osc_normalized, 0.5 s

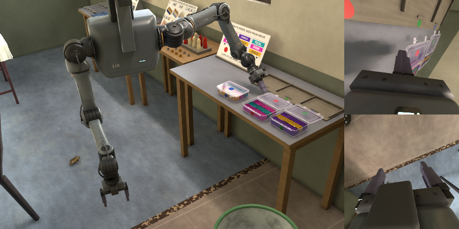R 474 -210 662, 0 0 -100, 0 -100 0, 94. L 104 762 843, 72 19 -67, 65 18 74, 0. Base. Camera 1672 -225 1857, -81 22 -54, 29 95 -6

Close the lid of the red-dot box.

[0.000, 0.000, 0.000, 0.000, 0.000, 0.000, -1.00, 0.108, 0.003, 0.083, 0.000, 0.000, 0.000, 0.99, 0.000, 0.000, 0.000]
